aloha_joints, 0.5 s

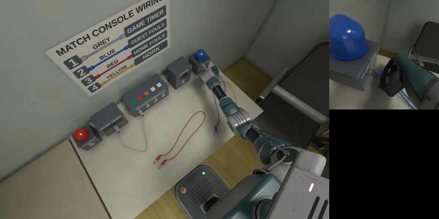R joints 34 19 4 48 -24 -58 98, 648 -483 29, 41 -3 -91, -5 -100 1, 3, tips 18 33 106, 18 58 107, 7 44 66, -10 42 59, -22 41 54. Torso joints 771. Base. Camera 251 127 1042, 33 -19 -92, -60 -80 -4
[0.588, 0.337, 0.071, 0.832, -0.423, -1.005, 1.719, 0.03, 0.018, 0.033, 0.106, 0.018, 0.058, 0.107, 0.007, 0.044, 0.066, -0.010, 0.042, 0.059, -0.022, 0.041, 0.054, 0.771, 0.000, 0.000, 0.000]

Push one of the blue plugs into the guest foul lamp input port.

[0.700, 0.330, 0.046, 0.654, -0.458, -0.939, 1.749, 0.00, 0.019, 0.045, 0.100, 0.021, 0.047, 0.102, 0.007, 0.045, 0.064, -0.011, 0.043, 0.057, -0.022, 0.042, 0.052, 0.771, 0.000, 0.000, -0.001]
